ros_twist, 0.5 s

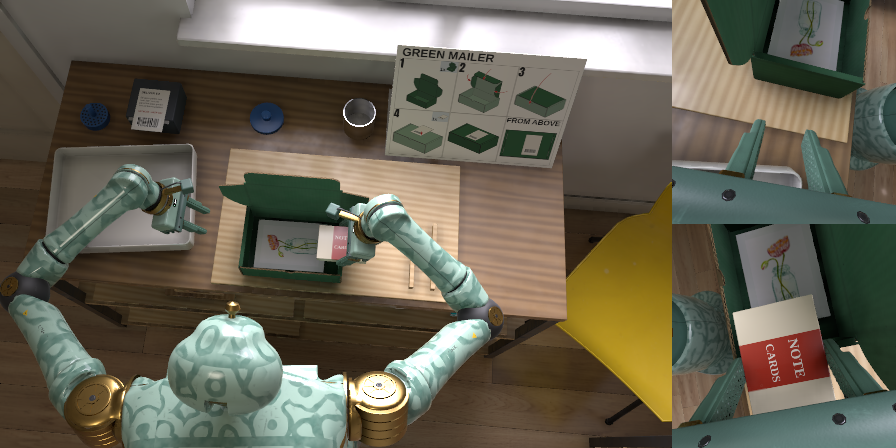R 472 -190 126, 4 38 -92, 100 -9 0, 78. L 534 131 113, -6 -54 -84, -100 10 1, 39. Base. Camera 48 -162 1516, 32 -1 -95, -1 -100 0

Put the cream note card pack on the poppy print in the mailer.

right_twist: {linear: {x: 0.021, y: 0.186, z: -0.003}, angular: {x: 0.00, y: 0.00, z: 0.00}}
right_gripper: {position: 0.074}
left_twist: {linear: {x: -0.001, y: 0.000, z: -0.001}, angular: {x: 0.00, y: 0.00, z: 0.00}}
left_gripper: {position: 0.039}
cmd_vel: {linear: {x: 0.000, y: 0.000}, angular: {z: 0.000}}
